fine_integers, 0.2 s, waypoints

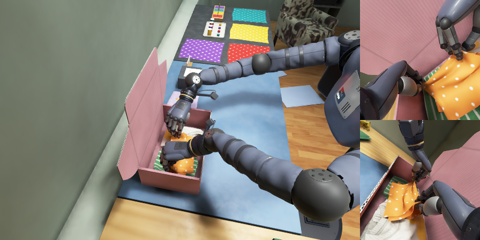R 672 90 885, 10 37 -92, 25 89 38, 0, tips 14 42 124, 21 52 126, 3 51 127, -13 47 122, -27 49 109. L 677 222 883, 23 10 -97, -97 4 -23, 0, tips 15 -39 125, 22 -51 126, 5 -50 126, -13 -47 121, -28 -49 110. Base. Camera 551 648 1588, 14 -66 -73, -98 -19 -1
67185,8990,88542,4079,30099,6004,0,1374,4168,12383,2121,5155,12603,268,5065,12699,-1276,4726,12205,-2723,4921,10922,67691,22199,88266,-20154,20779,-1297,0,1494,-3867,12479,2181,-5142,12602,461,-4987,12609,-1275,-4727,12132,-2781,-4873,10957,0,0,0

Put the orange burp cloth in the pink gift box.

68155,8723,87501,4612,30142,5052,0,1999,7853,10230,1866,2768,11439,506,3616,11842,-1277,4721,12205,-2713,5000,10918,68614,22436,87221,-19947,20564,-1566,0,2008,-7846,10254,1818,-2609,11289,502,-3747,11901,-1276,-4722,12133,-2776,-4869,10957,21,0,6
